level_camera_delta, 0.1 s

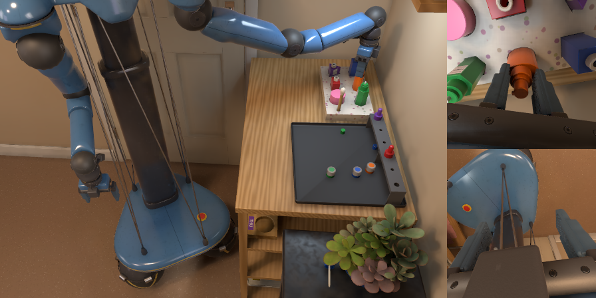R -490 1094 823, -4 99 13, -100 -3 -6, 94. L 497 886 1243, 0 100 0, 49 0 87, 33. Base. Camera 1821, -3 72 69, 100 5 0

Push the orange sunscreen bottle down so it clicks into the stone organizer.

R500500500 L499512500500500500500 B500500500
